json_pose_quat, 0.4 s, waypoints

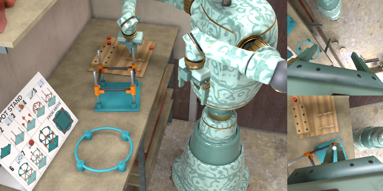R 341 -289 229, -18 -29 -94, -85 53 0, 11. L 312 254 379, 1 0 -100, -23 97 0, 110. Base. Camera 807 1109 1228, -26 -71 -66, -93 37 -4
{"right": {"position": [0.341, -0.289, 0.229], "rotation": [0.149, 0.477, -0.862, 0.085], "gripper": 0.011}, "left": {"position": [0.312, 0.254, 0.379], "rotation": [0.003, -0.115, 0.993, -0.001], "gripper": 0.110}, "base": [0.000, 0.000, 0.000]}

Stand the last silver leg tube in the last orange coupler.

{"right": {"position": [0.341, -0.291, 0.206], "rotation": [0.149, 0.477, -0.862, 0.082], "gripper": 0.000}, "left": {"position": [0.313, 0.253, 0.379], "rotation": [0.002, -0.115, 0.993, 0.000]}, "base": [0.000, 0.000, -0.001]}
